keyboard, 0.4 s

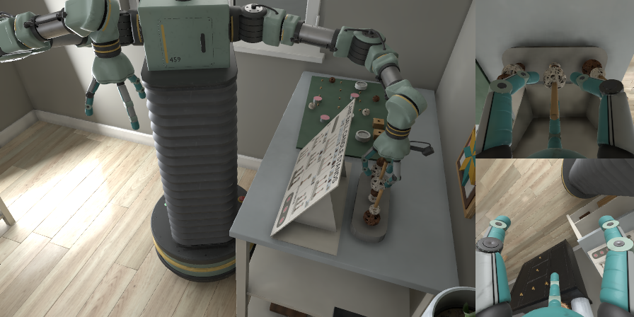R -294 486 770, 0 100 0, 100 0 9, 142, tips 0 -82 147, 71 41 147, -71 41 147. L 421 717 772, 0 100 0, 15 0 -99, 57, tips 0 36 146, 32 -18 146, -31 -18 146. Base. Camera 857, 0 65 76, 100 0 0

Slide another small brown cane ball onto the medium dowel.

L> d9 r65 w24
